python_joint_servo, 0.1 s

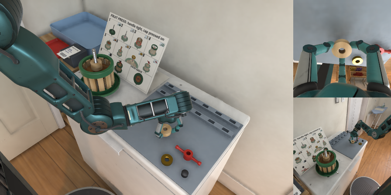R joints 20 18 75 40 -98 86, 474 -69 61, 0 1 -100, -20 -98 -1, 46, tips 0 -32 152, 27 16 151, -27 15 152. Torso joints 839. Base. Camera 88 -459 789, 42 57 -71, 81 -59 1
arm.servo_j([0.352, 0.322, 1.309, 0.703, -1.713, 1.496])
arm.gripper.move(0.046)
arm.move_thumb(0.000, -0.032, 0.152)
arm.move_index(0.027, 0.016, 0.151)
arm.move_middle(-0.027, 0.015, 0.152)
torso.move(0.839)
base.move(0.000, 0.000, 0.000)

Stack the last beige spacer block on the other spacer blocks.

arm.servo_j([0.276, 0.289, 1.469, 0.716, -1.763, 1.638])
arm.gripper.move(0.031)
arm.move_thumb(0.000, -0.023, 0.149)
arm.move_index(0.016, 0.009, 0.147)
arm.move_middle(-0.015, 0.009, 0.147)
